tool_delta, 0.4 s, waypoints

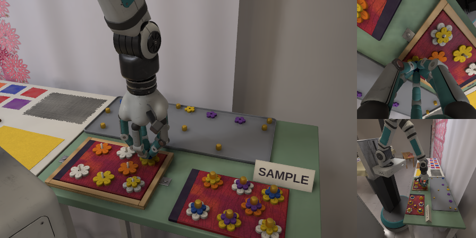R -82 442 585, 0 100 0, -82 0 57, 12, tips 0 -13 146, 14 -5 147, 9 12 146, -9 12 146, -14 -5 147. Base. Camera 491, -2 53 85, 100 3 0

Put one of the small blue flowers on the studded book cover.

R499500506500500500488t500501499i495502497m497496497r503497498l504502498 B500500500
